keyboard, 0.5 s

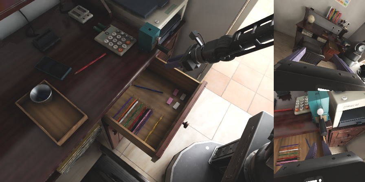R 178 637 485, -52 78 34, 55 0 84, 24. L 323 361 -448, -65 42 63, 60 -23 77, 110. Camera 792, 4 88 47, 100 -5 0

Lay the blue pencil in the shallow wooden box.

R> a75 f47 s45 i1 q13 j2
